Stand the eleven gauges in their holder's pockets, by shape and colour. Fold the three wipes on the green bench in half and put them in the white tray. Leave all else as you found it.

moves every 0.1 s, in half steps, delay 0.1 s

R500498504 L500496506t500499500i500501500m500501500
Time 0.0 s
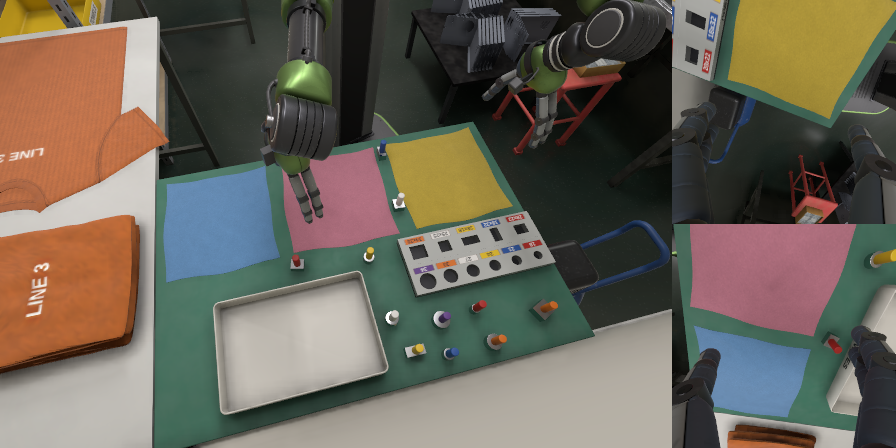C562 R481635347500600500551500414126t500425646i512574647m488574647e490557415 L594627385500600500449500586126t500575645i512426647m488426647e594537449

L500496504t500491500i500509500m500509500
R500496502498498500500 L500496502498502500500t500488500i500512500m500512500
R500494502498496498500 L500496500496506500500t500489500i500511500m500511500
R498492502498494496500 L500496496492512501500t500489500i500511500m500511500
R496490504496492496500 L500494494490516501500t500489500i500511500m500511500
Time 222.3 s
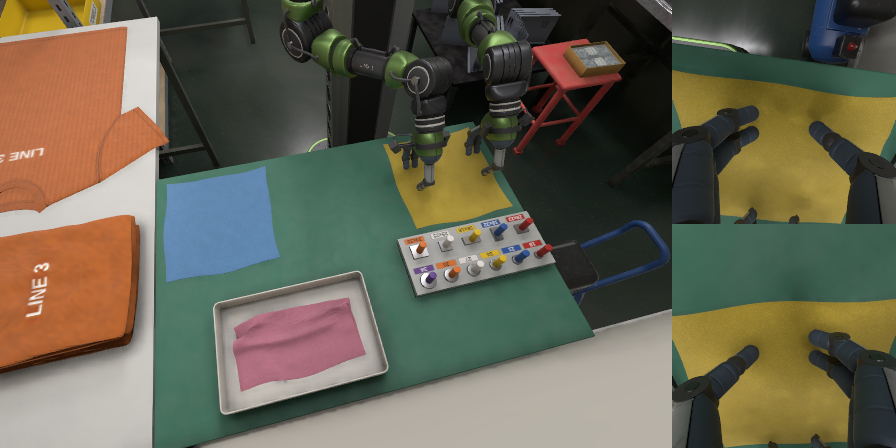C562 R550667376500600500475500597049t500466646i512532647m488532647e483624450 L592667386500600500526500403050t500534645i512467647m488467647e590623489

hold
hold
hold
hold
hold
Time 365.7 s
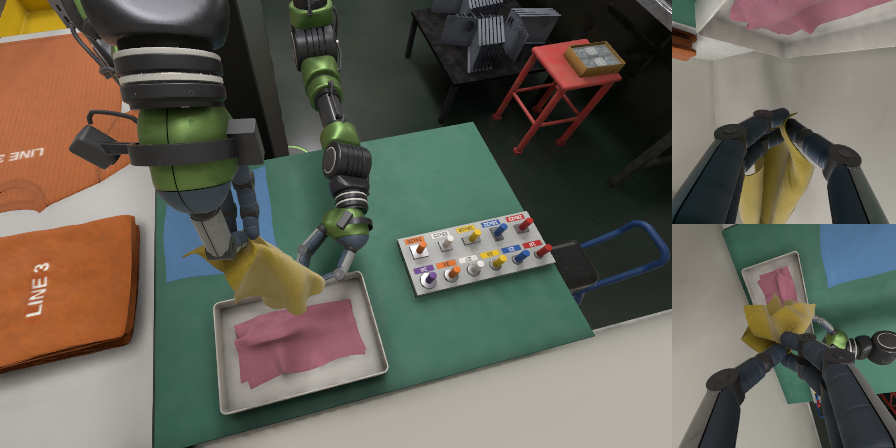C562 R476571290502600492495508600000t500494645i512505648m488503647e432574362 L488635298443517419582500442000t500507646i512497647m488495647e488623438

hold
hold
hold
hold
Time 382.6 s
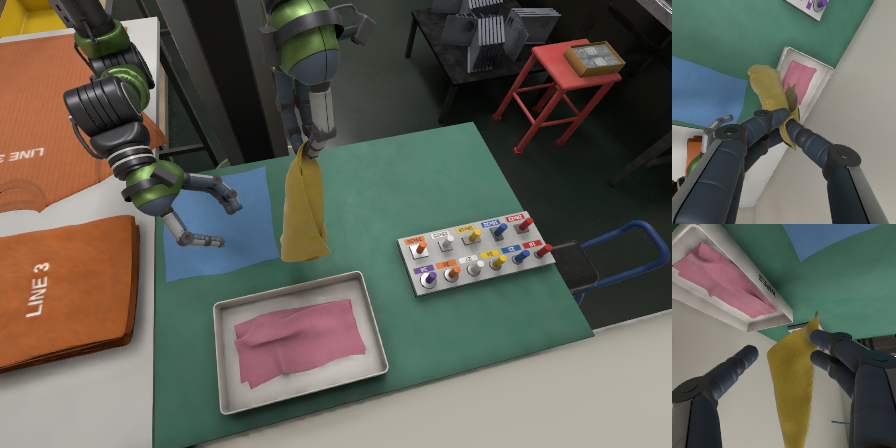C562 R452623320571567481519507598052t500465645i512534647m488534646e382624417 L492576323499597475550478416000t500507646i512498647m488495647e484603391

R501508510495508461500
R503508510495508463500
R503508510497506464500
R503508510497506466500
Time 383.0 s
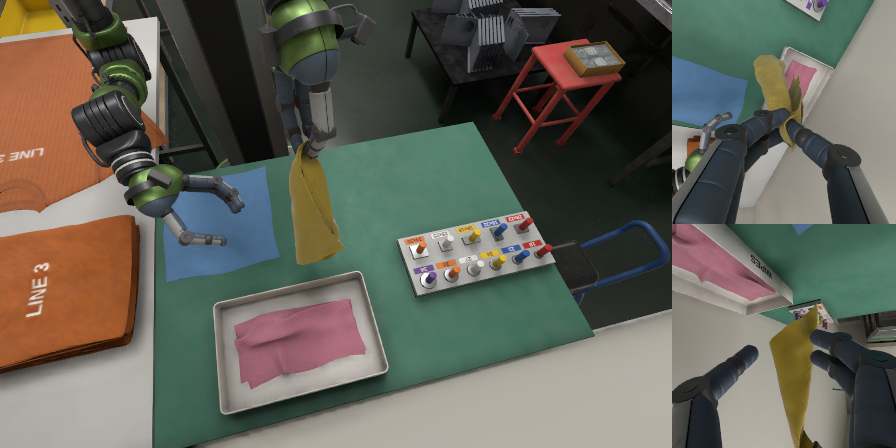C562 R453625321584549476525504597052t500465645i512534647m488534646e377624427 L492576323499597475550478416000t500507646i512498647m488495647e484603391

R503506508497506468500
R503506508496506472500
R502504506496506476500
R501504508498504480500
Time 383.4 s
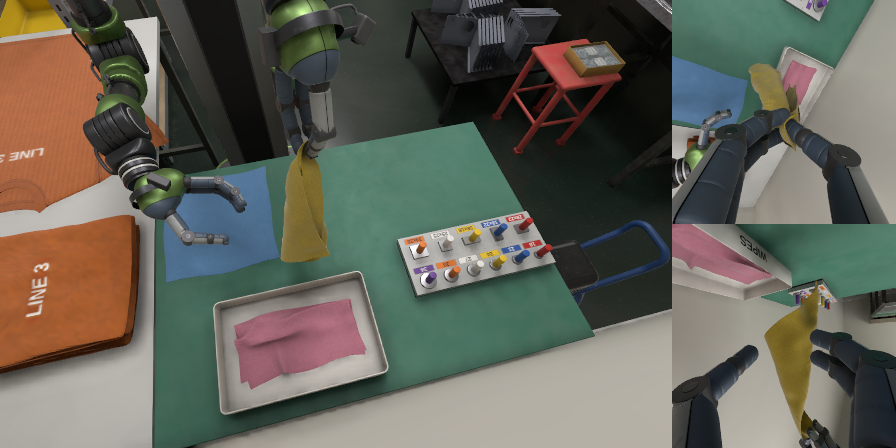C562 R454625322589536474528502596052t500465645i512534647m488534646e375624431 L492576323499597475550478416000t500507646i512498647m488495647e484603391

R502502506497504482500
hold
R502502504499502492500
hold
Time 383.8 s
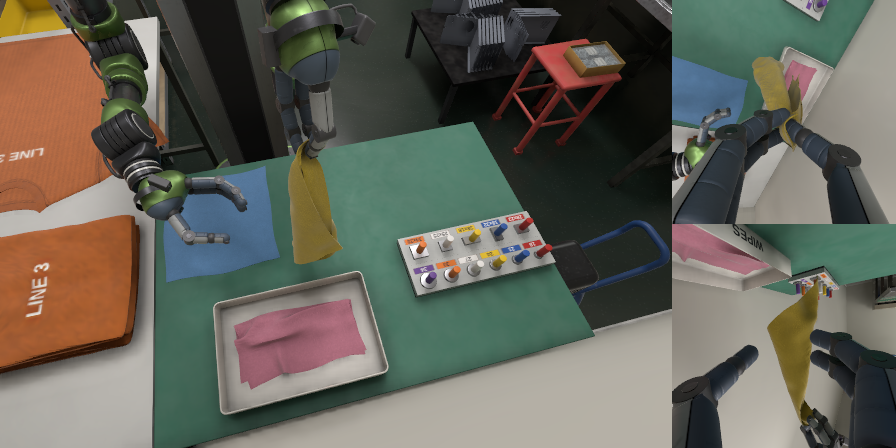C562 R454626323592527471530500595052t500465645i512534647m488534646e374624434 L492576323499597475550478416000t500507646i512498647m488495647e484603391

hold
hold
hold
hold
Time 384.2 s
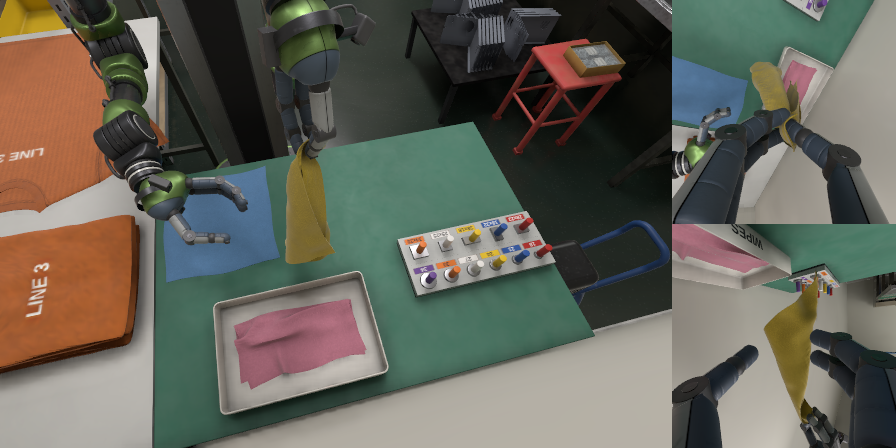C562 R454626323592526471530500595052t500465645i512534647m488534646e374624434 L492576323499597475550478416000t500507646i512498647m488495647e484603391

hold
hold
hold
hold
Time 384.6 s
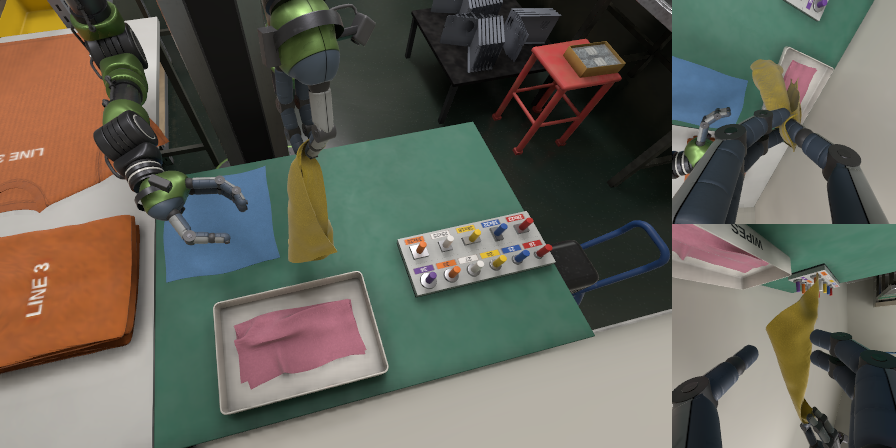C562 R454626323592526471530500595052t500465645i512534647m488534646e374624434 L492576323499597475550478416000t500507646i512498647m488495647e484603391

hold
hold
Rt500505500i500495500m500495500
R502500504 L498498502
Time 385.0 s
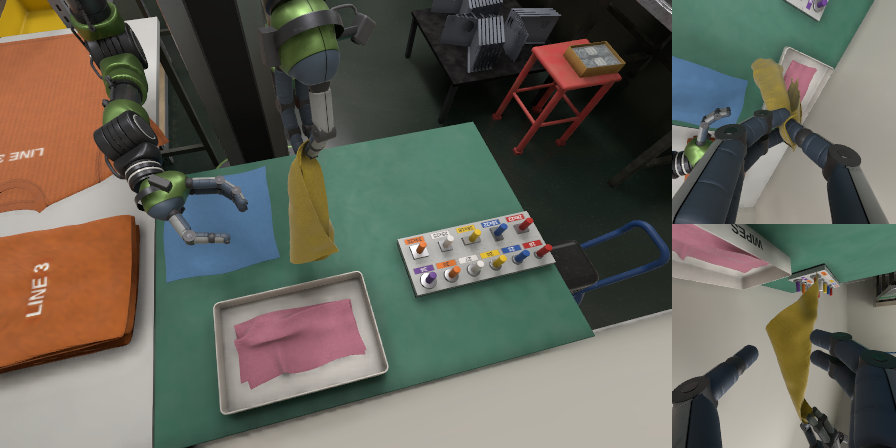C562 R454626323592526471530500595050t500466646i512533647m488533646e374624434 L492576323499597475550478416000t500507646i512498647m488495647e484603391

R502500506500504502500t500505500i500495500m500495500 L496498500498498500500
R503500510500506502500t500504500i500495500m500495500 L494498498498496500500
R503498512502508504500t500504499i500497499m500497499 L494500498498494500500
R505498516502510506500t500502500i500498500m500498500 L492500495498494500500
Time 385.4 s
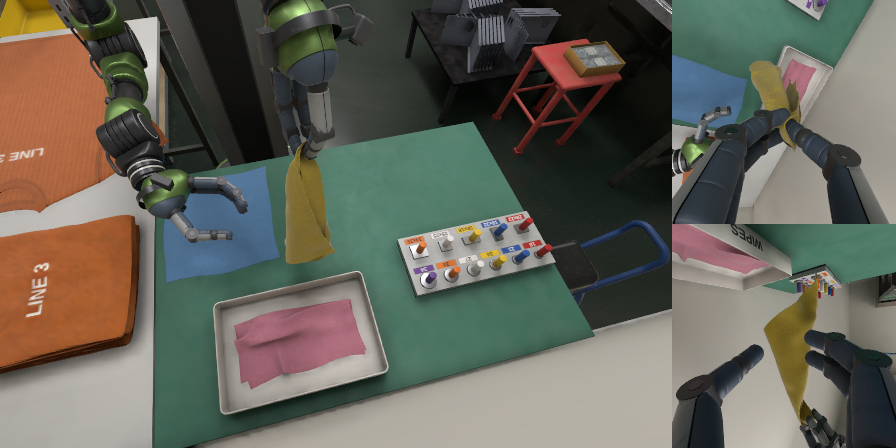C562 R455626324591527469532500595039t500471646i512528647m488528646e373624435 L492576322500597474551478417000t500507646i512498647m488495647e484603391

R507498519504512506500t500505499i500497500m500497500 L490500495498492500500
R508498523503514508500t500499500i500501500m500501500 L489500493498492502500
R510498523503516508500t500499500i500500501m500500501 L487500493498490502500
R510496525503518508500i500501500 L485500491498490502500
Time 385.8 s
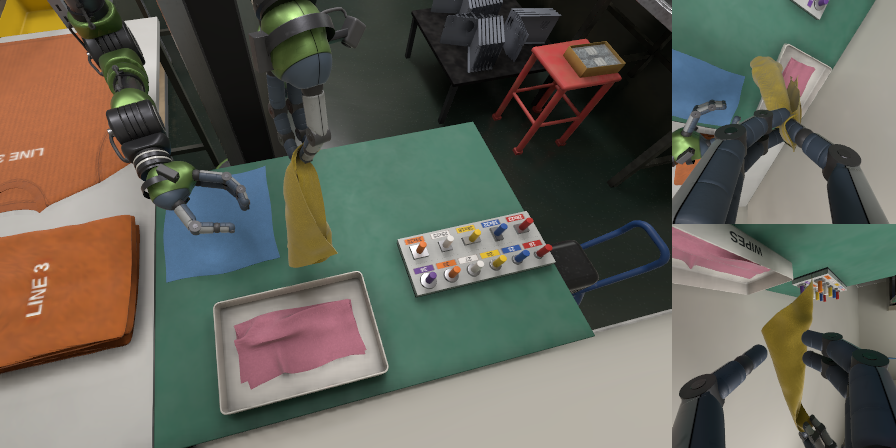C562 R456626327587532463539500592036t500473645i512526646m488526646e371623437 L490576321500596473555477420000t500507646i512498647m488495647e482603391

R514496525503520508500 L485500491498488502500
R514496525503522508500m500499500 L483500491498488502500
R518496526503522508500 L483500489498486502500
R520494526503524508500 L483500489498486502500
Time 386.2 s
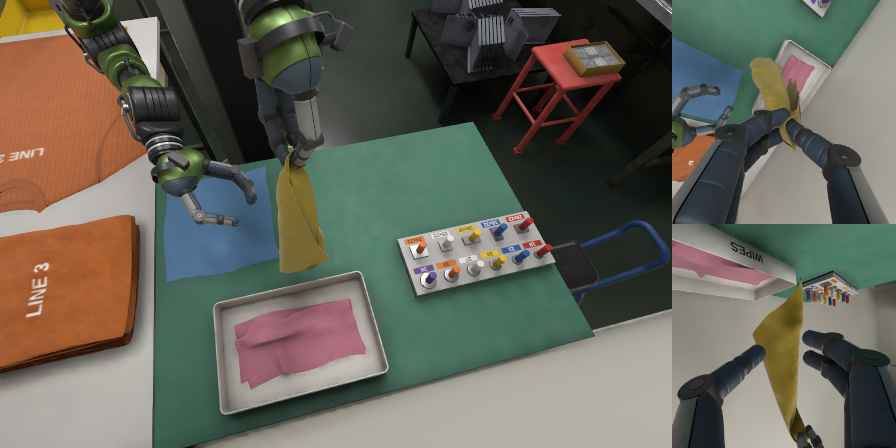C562 R457626330582536456548500588037t500473645i512527646m488526647e369623437 L488577319501596472560477423000t500507646i512497647m488495647e480602390

R522494524503524508500 L483500489498486502500
R524494522503524508500 L481500488498486502500
R525496520506524506500 L481500488498486502500
R527494518506524506500 L481500488498486502500
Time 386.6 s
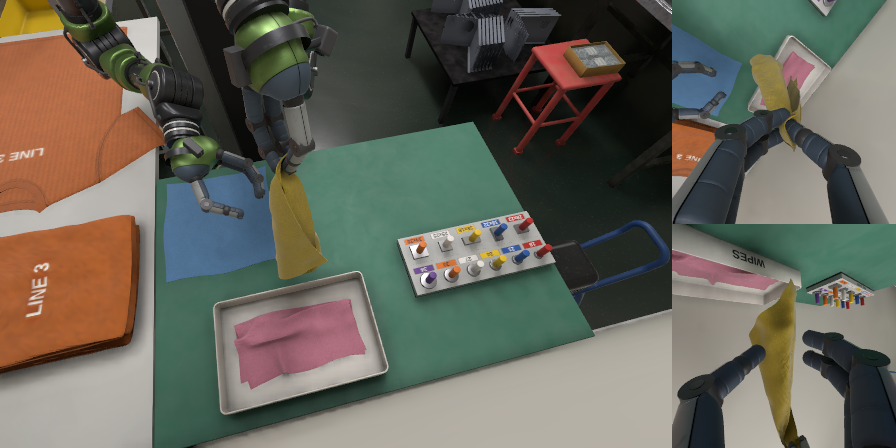C562 R461625333573541445560500580037t500473645i512527646m488526647e368624433 L484577317502596472566477429000t500506646i512497647m488495647e477601389

R529494516504524504500 L483500489498486502500
R531496514504524504500 L481500488496486502500
R531496512504524504500 L483500489496486502500
R531496510502522502500 L483500489498486502500
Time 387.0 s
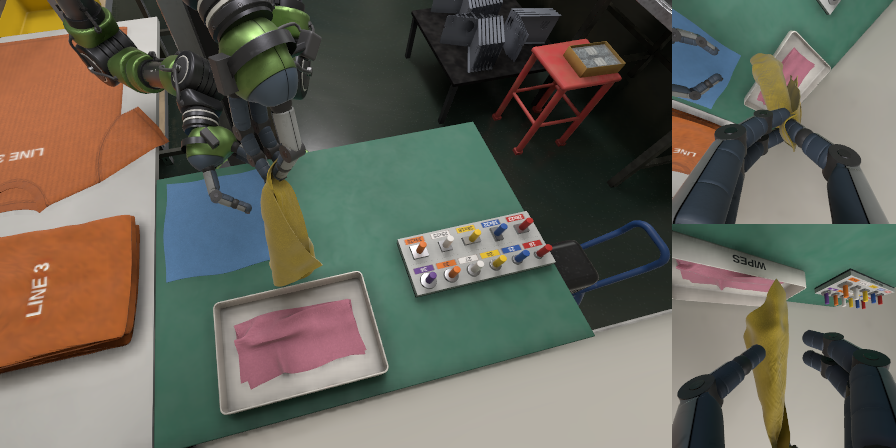C562 R465625335564544437570500571037t500473645i512527646m488526647e373624428 L482577314504595470572477435000t500506646i512497647m488495647e474600389

R500498502500500500500 L500498502500500500500
hold
hold
L502498506
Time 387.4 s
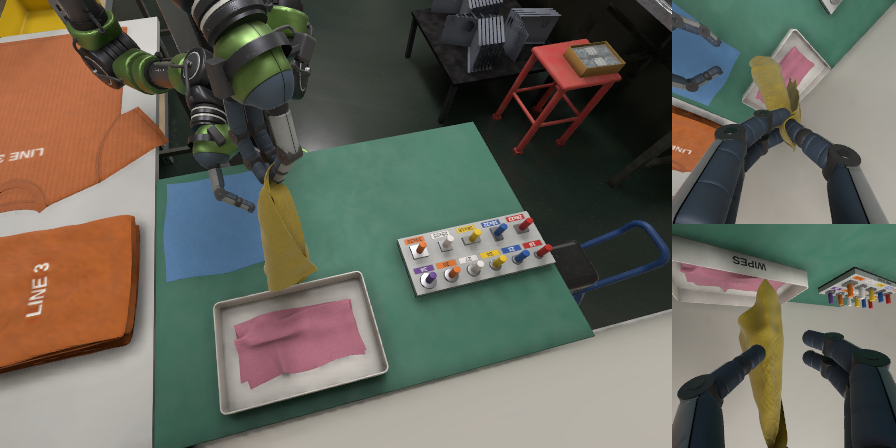C562 R466625335564544437571500571037t500473645i512527646m488526647e373624428 L482577314504595470572477435000t500506646i512497647m488495647e474600389

hold
hold
hold
hold
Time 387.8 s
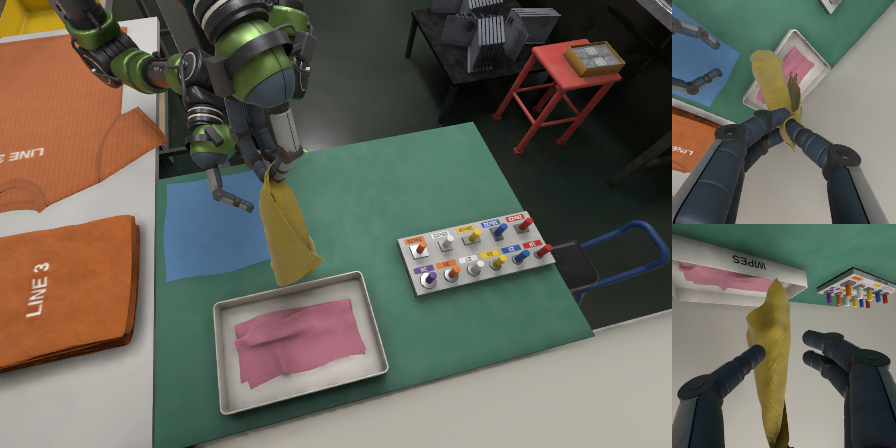C562 R466625335564544437570500571037t500473645i512527646m488526647e373624428 L482577314504595470572477435000t500506646i512497647m488495647e474600389

hold
hold
hold
hold
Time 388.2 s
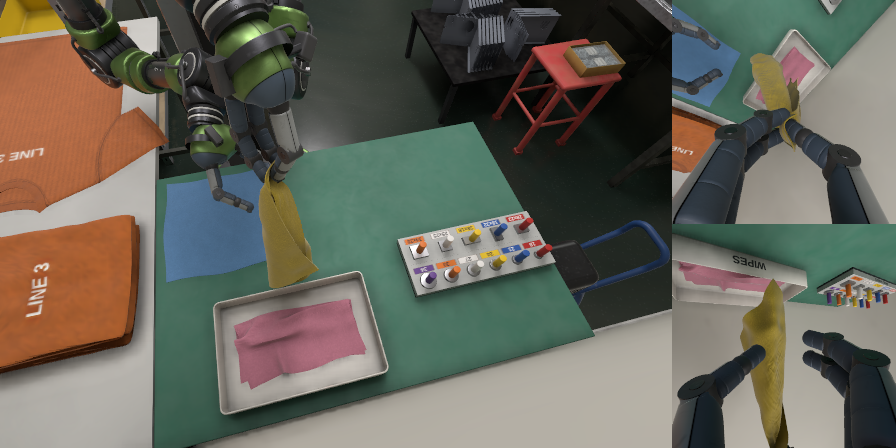C562 R465625335564544437570500571037t500473645i512527646m488526647e373624428 L482577314504595470572477435000t500506646i512497647m488495647e474600389

hold
hold
hold
hold
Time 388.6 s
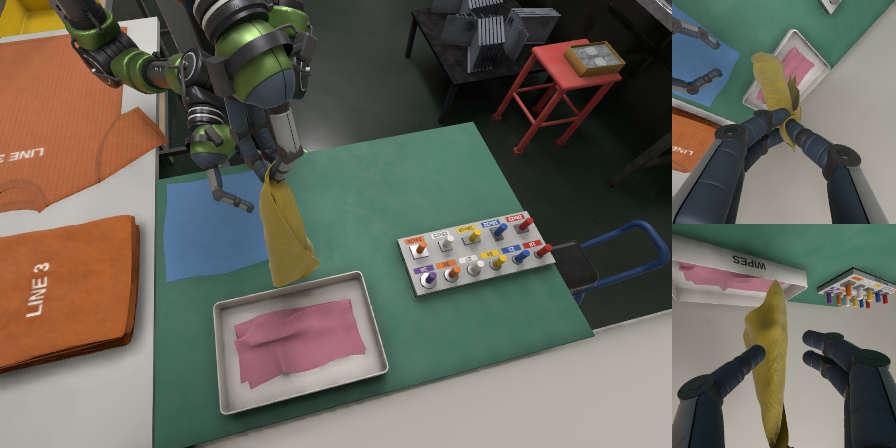C562 R465625335564544437570500571037t500473645i512527646m488526647e373624428 L482577314504595470572477435000t500506646i512497647m488495647e474600389

hold
hold
hold
hold
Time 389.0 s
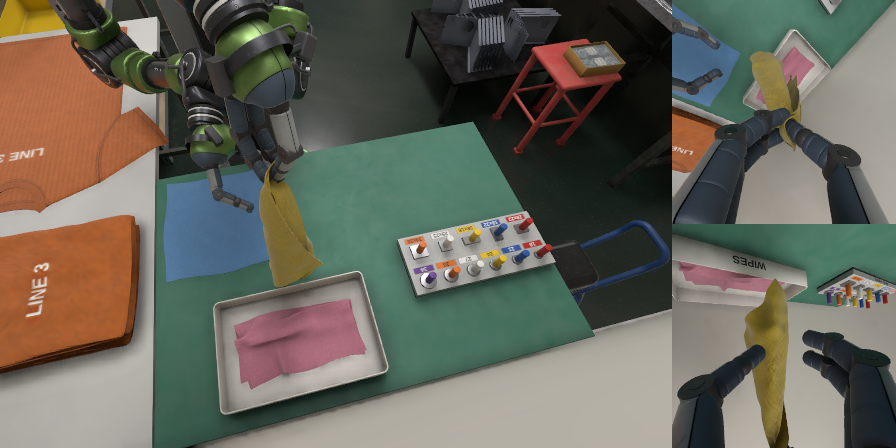C562 R465625335564544437570500571037t500473645i512527646m488526647e373624428 L482577314504595470572477435000t500506646i512497647m488495647e474600389

hold
hold
hold
hold
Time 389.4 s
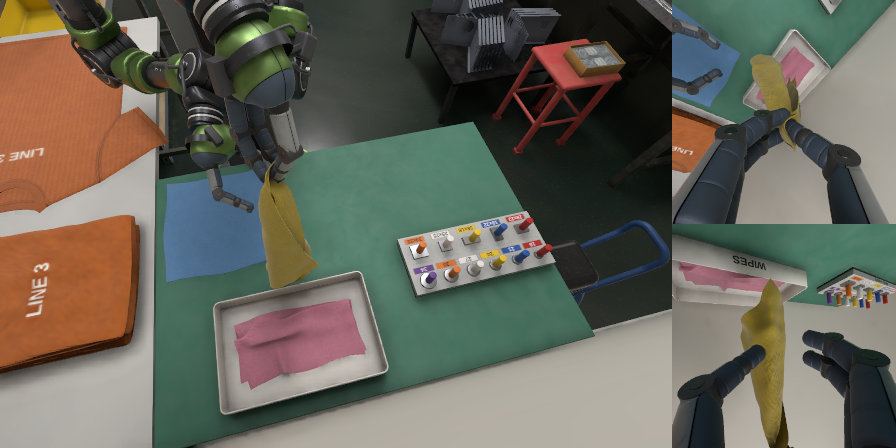C562 R465625335564544437570500571037t500473645i512527646m488526647e373624428 L482577314504595470572477435000t500506646i512497647m488495647e474600389

hold
hold
hold
hold
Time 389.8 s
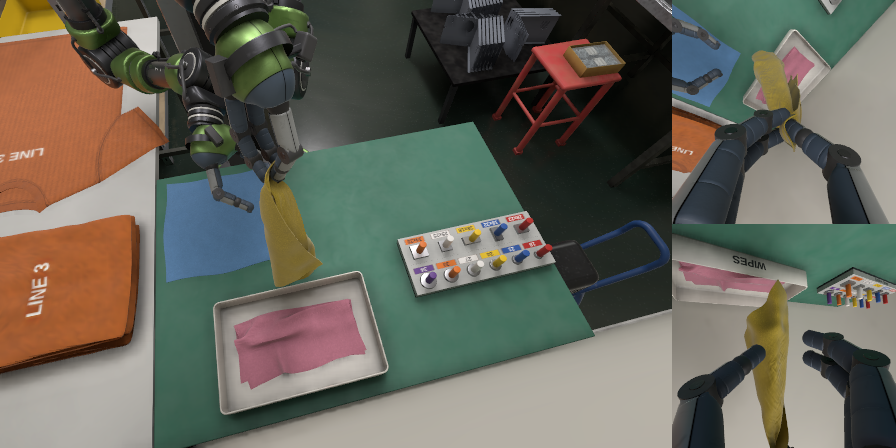C562 R465625335564544437570500571037t500473645i512527646m488526647e373624428 L482577314504595470572477435000t500506646i512497647m488495647e474600389

hold
R500500502
hold
Re498492500 Le502498506
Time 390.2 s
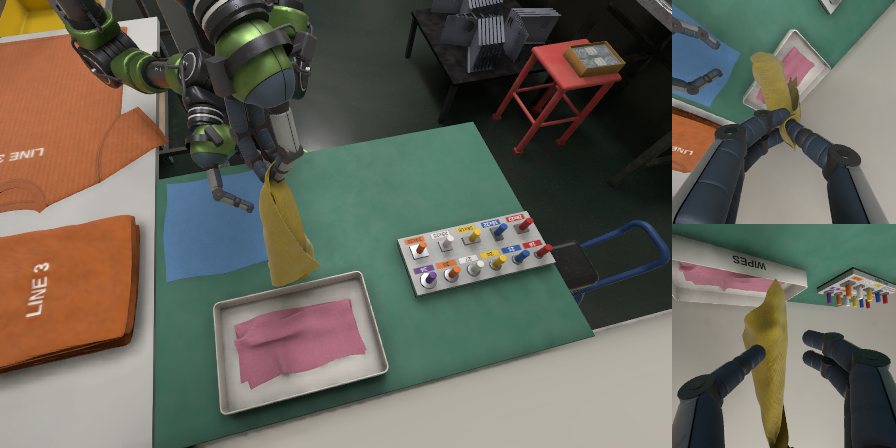C562 R465625335564544437570500571037t500473645i512527646m488526647e373624428 L482577314504595470572477435000t500506646i512497647m488495647e474600389

R500500502e498486502 L500500502e503494510
Re496478502 Le503492514
Re496474504 Le505490518
Re494470504 Le504486520
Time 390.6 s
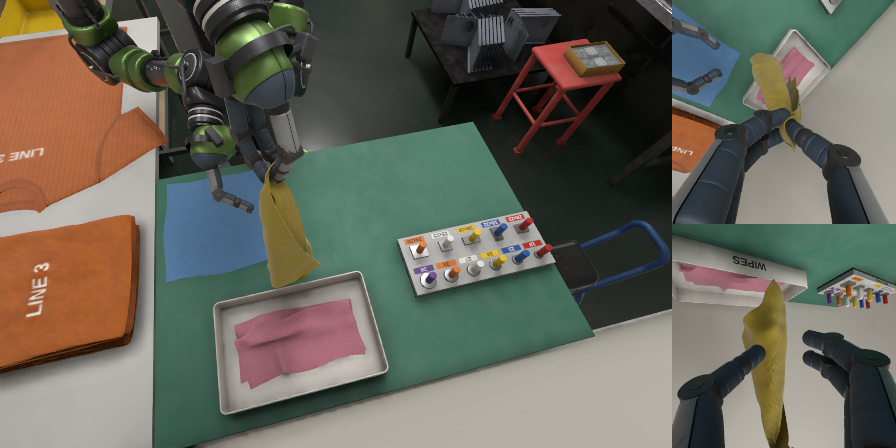C562 R465625335564544437570500571037t500473645i512527646m488526647e372621429 L482577314504595470572477434000t500506646i512497647m488495647e475599390

Re494464504 Le504484522
R500500502e494460504 Le506482527
Re494456504 Le506478529
Re494450504 Le505476533
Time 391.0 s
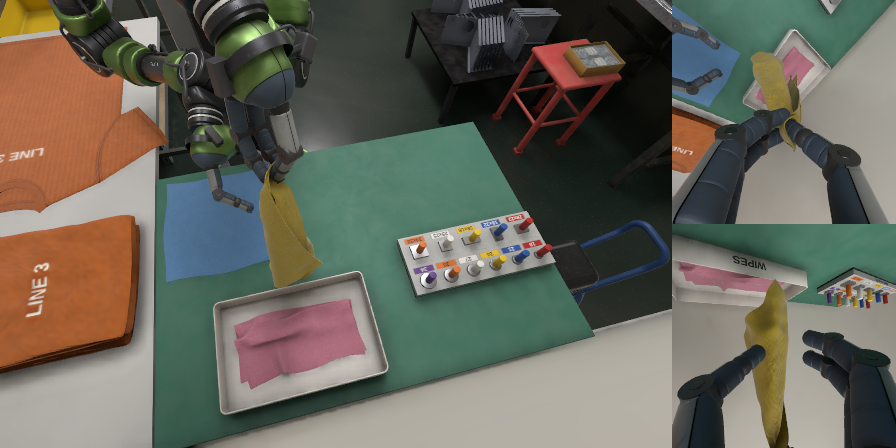C562 R465625335564544437570500571037t500473645i512527646m488526647e371616429 L482577314504595470572477434000t500506646i512497647m488495647e475596394

Re496446504 Le507472535
Re496444504 L500500504e507470537
Re496442502 Le507468537
Re498442502 Le507466537
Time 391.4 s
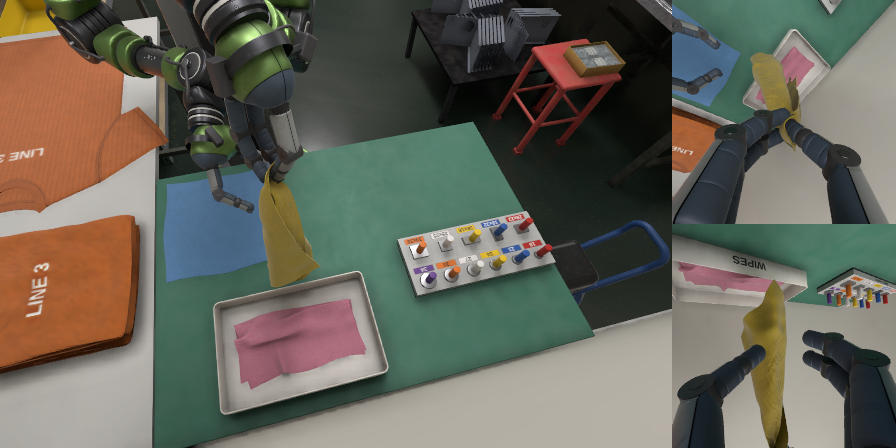C562 R466625335564544437570500571037t500473645i512527646m488526647e370607430 L482577314504595470572477434000t500506646i512497647m488495647e476592400

Re500442500 Le507464537
Re500442500 Le507464537
Re502442498 Le507462535
Re504442498 Le507462535
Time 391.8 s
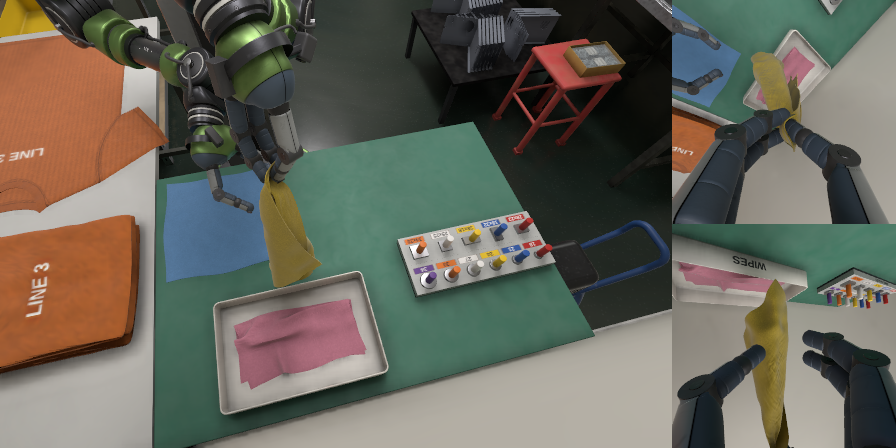C562 R465625335564544437570500571037t500473645i512527646m488526647e370598430 L482577314504595470572477435000t500506646i512497647m488495647e477586405

Re504442496 Le505460535
Re506442496 Le505458533
Re506442494 Le505458533
Re508442495 Le506456531
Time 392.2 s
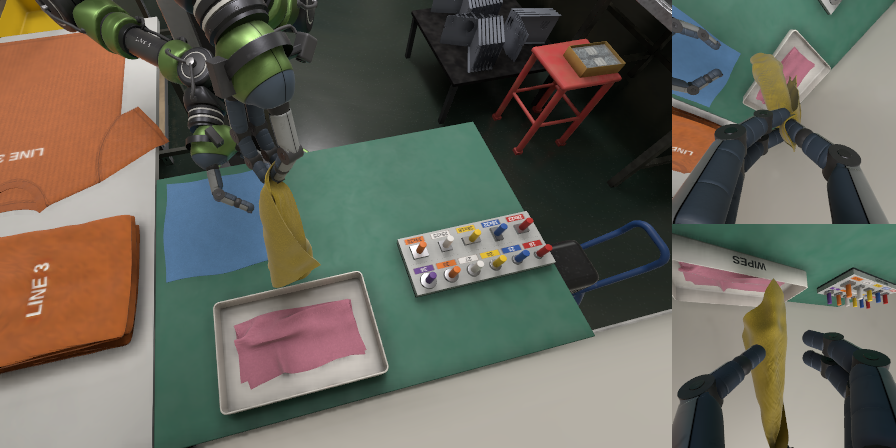C562 R466625335564544437570500571037t500473645i512527646m488526647e371589430 L482577314504595471572477435000t500506646i512497647m488495647e478580411

Re511442493 Le506456531
Re511442493 Le506454529
Re511446493 Le506456527
Re511452493 Le504462522
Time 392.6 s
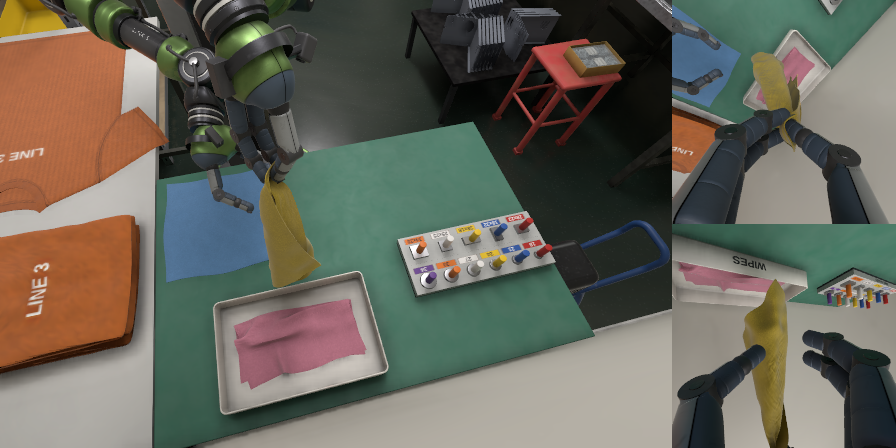C562 R465625335564544437570500571037t500473645i512527646m488526647e372582429 L482577314504595471572477434000t500506646i512497647m488495647e479575414

Re511460493 Le503466518
R500498502e508468495 L500496502e503472514
Re508472495 Le503476510
L500496502
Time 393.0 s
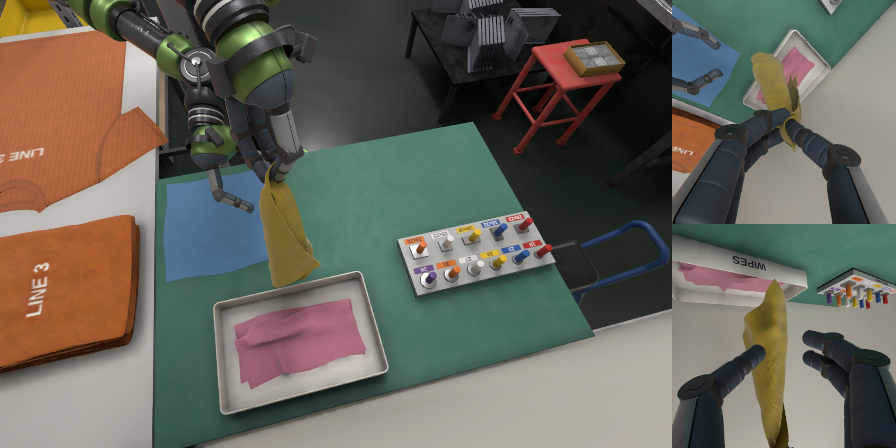C562 R466625335564544437570500571037t500473645i512527646m488526647e373575428 L482577314504595470572477435000t500506646i512497647m488495647e479569418

Re504484496 Le502486506
R500496502
hold
hold
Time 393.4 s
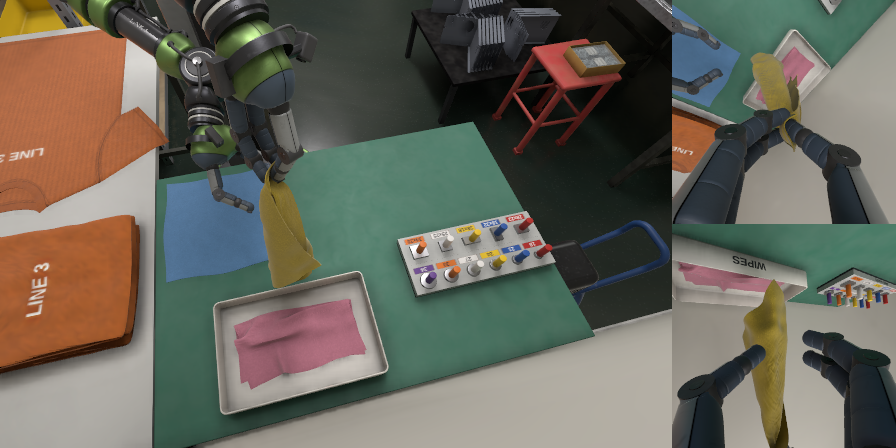C562 R466625335564544437570500571037t500473645i512527646m488526647e374572428 L482577314504595470572477434000t500506646i512497647m488495647e480567419

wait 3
L500498502498498500500
L500498502498496500500
L500498502498492502500
L502498502498490504500
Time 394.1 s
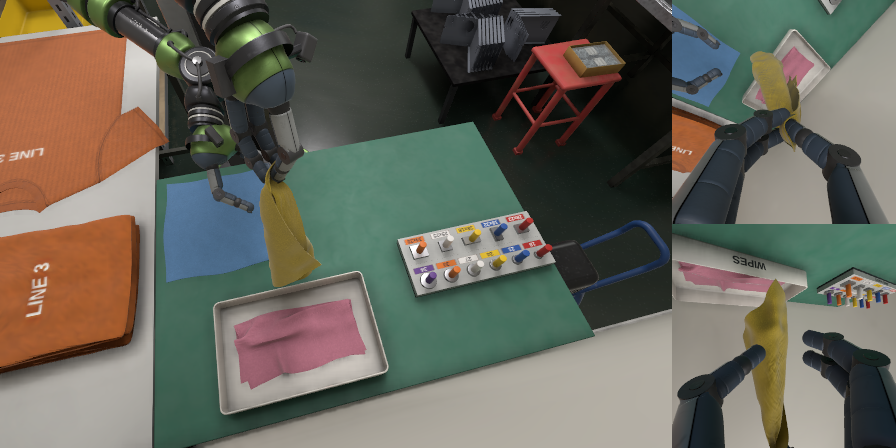C562 R466625335564544437570500571037t500473645i512527646m488526647e374572428 L482577314504595470572477435000t500506646i512497647m488495647e480566419

L502498502498486504500
L504498502496480506500
L504500502496476506500
L504500502493472508500
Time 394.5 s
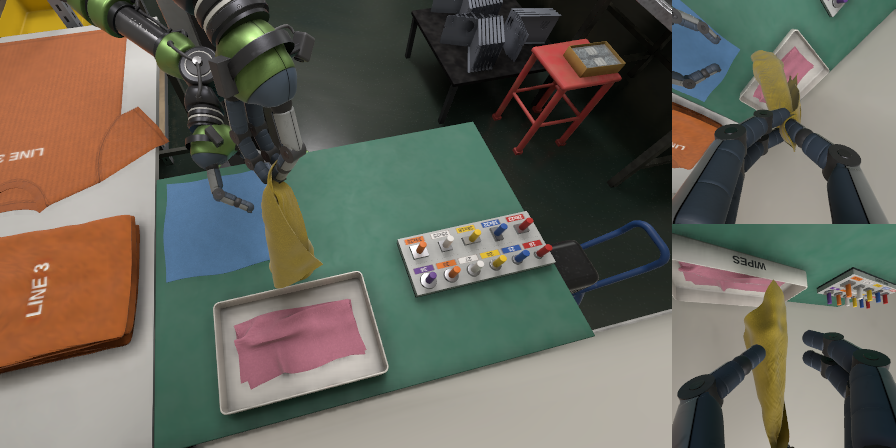C562 R466625335564544437570500571037t500473645i512527646m488526647e374572428 L482577314504595469577477441000t500506646i512497647m488495647e479566419

L504500502493470508500
L504500502493466508500
L506500502493464509500
L506500500491462511500
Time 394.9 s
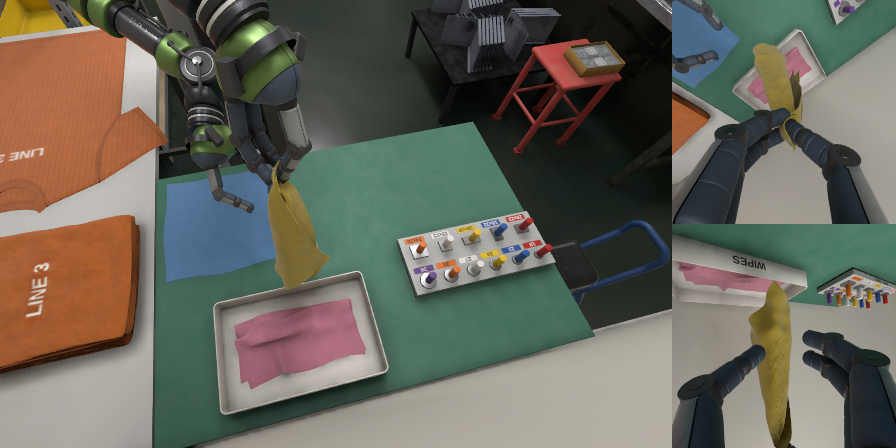C562 R466625335564544437570500571037t500473645i512527646m488526647e374572428 L483578314505594466587479455000t500506646i512497647m488495647e479566418

L506500500489460511500
L506500500485460511500
L504500502483460511500
L506500502481460513500
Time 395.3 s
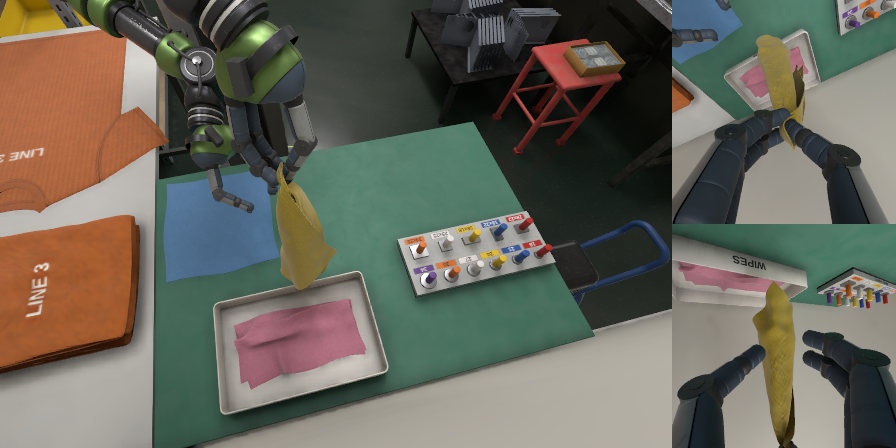C562 R466625335564544437570500571037t500473645i512527646m488526647e374572428 L484578314507592463595483475000t500506646i512497647m488495647e478565416

L506500502481460513500
L506500502481462515500
L506500502481462515500
L506500502481462517500
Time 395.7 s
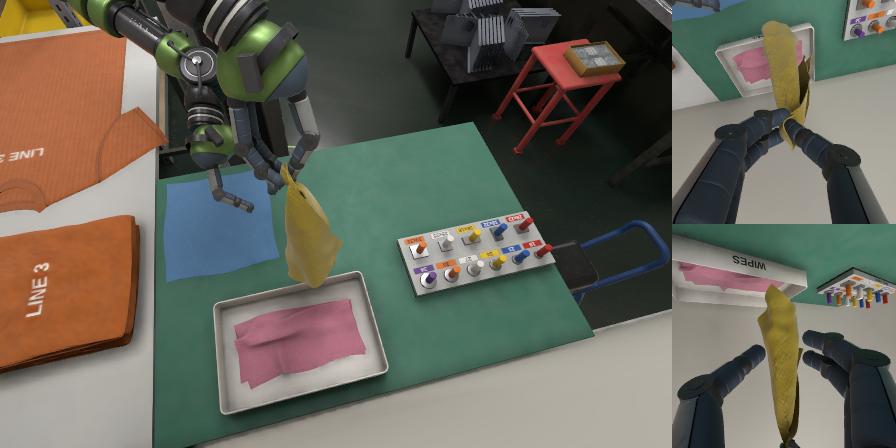C562 R466625335564544437570500571037t500473645i512527646m488526647e374572428 L485578314510588454599489500000t500506646i512497647m488495647e478565417

L506502502481462517500
L506502502480462519500
L506502502478464518500
L508500503476464518500
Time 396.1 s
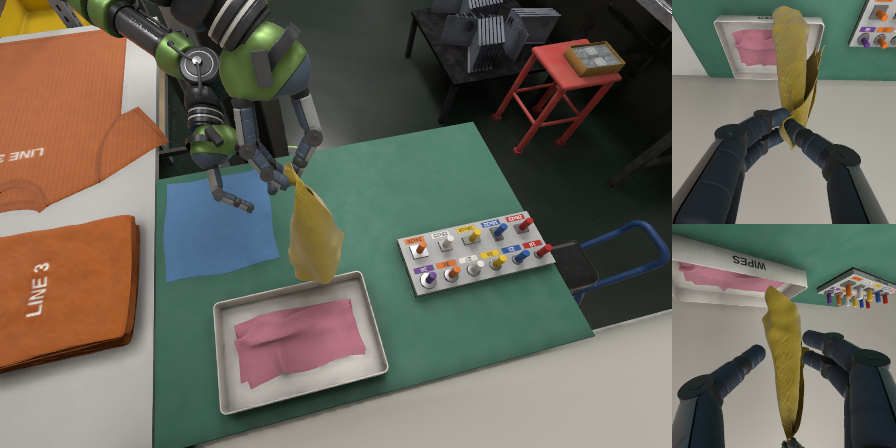C562 R466625335564544437570500571037t500473645i512527646m488526647e374572428 L486578313512584447598500521000t500506646i512497647m488495647e478566417

L508500503476464520500
L506500502476466520500
L506502502476466522500
L506502504476466522500
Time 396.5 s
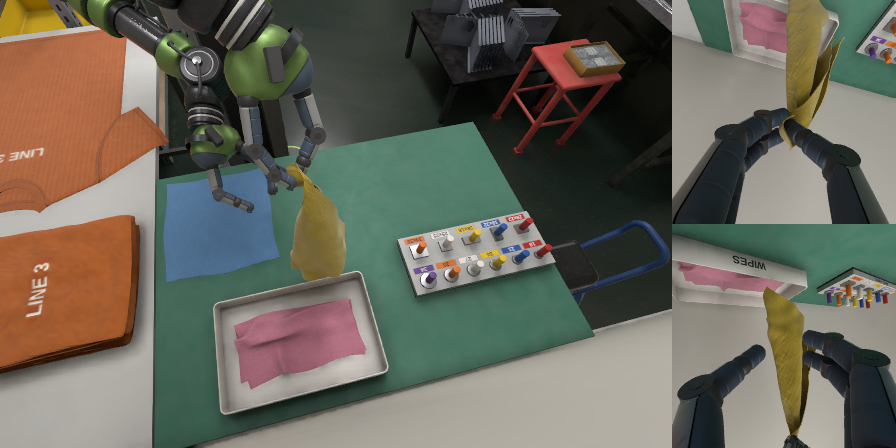C562 R466625335564544437570500571037t500473645i512527646m488526647e374572428 L487579313514579440592512537000t500506646i512497647m488495647e478566418

L506502502478468524500
L506500502480468525500
L506500502482470527500
L506500502484470527500
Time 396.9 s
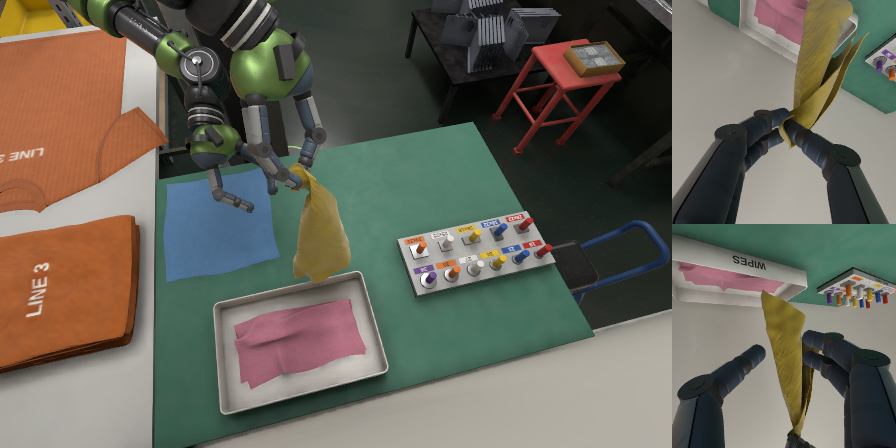C562 R466625335564544437570500571037t500473645i512527646m488526647e374572428 L488579313516572433580530551000t500506646i512497647m488495647e479567420

L506502502484470529500
L506502502484470529500
L506502500484472527500
L506500500484474527500
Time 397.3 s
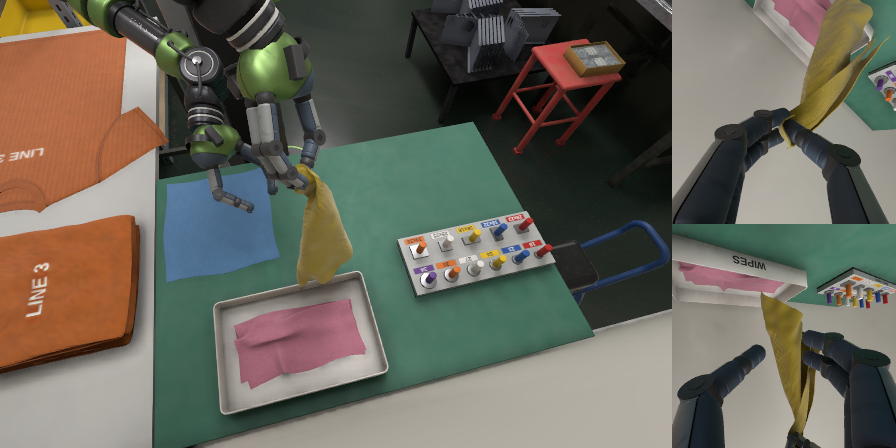C562 R466625335564544437570500571037t500473645i512527646m488526647e374572428 L489579313517568429565546560000t500506646i512497647m488495647e480567421

L506500502486476525500
L506500502486478523500
L504500502488480521500
L504500502488484519500
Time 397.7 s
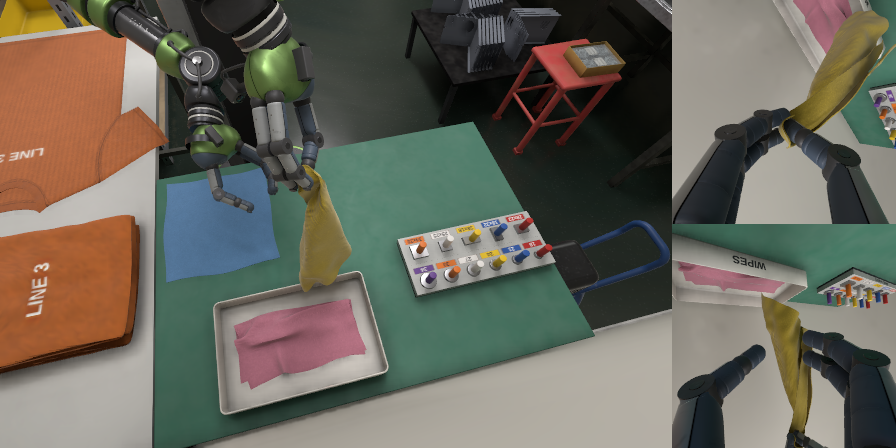C562 R466625335564544437570500571037t500473645i512527646m488526647e374572428 L490580313517565426550559563000t500506646i512497647m488495647e481567422

L504500502491486515500
L502500502493488513500
L502498502493492509500
L500498502495494508500
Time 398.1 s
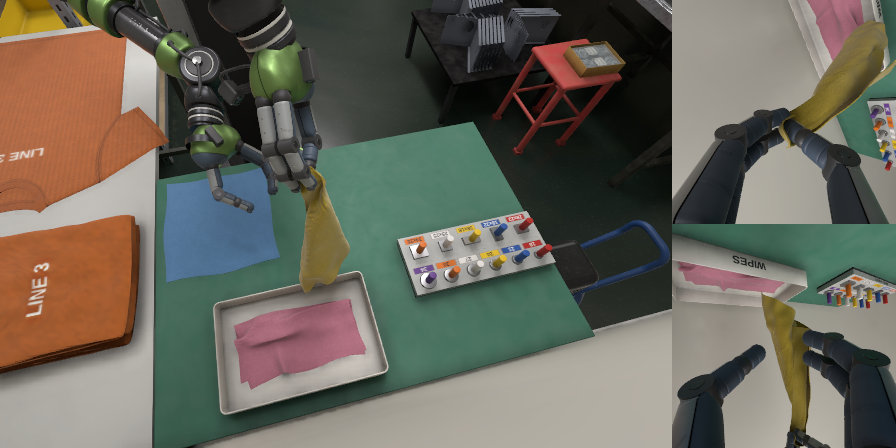C562 R466625335564544437570500571037t500473645i512527646m488526647e374572428 L490580313517563424540566564000t500506646i512497647m488495647e482568423

hold
hold
hold
hold
